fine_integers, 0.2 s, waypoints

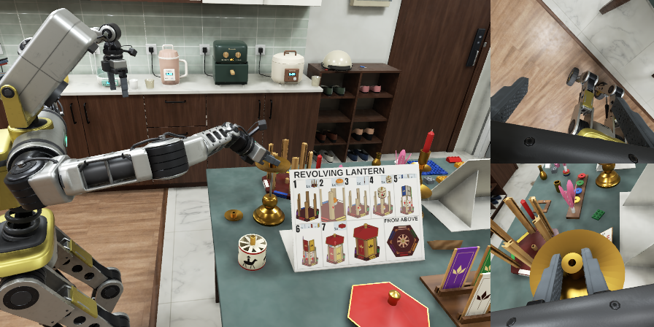R 713 -138 232, 82 3 -57, 3 -100 0, 25. L 303 365 373, 0 0 -100, 25 -97 0, 110. Base. Camera 187 -994 746, 39 79 -47, 90 -43 3
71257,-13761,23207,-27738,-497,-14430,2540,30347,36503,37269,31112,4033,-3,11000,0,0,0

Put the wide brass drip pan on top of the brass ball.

71261,-13766,19773,-27726,-486,-14459,1534,30351,36403,37267,31113,4032,-3,11000,0,0,0
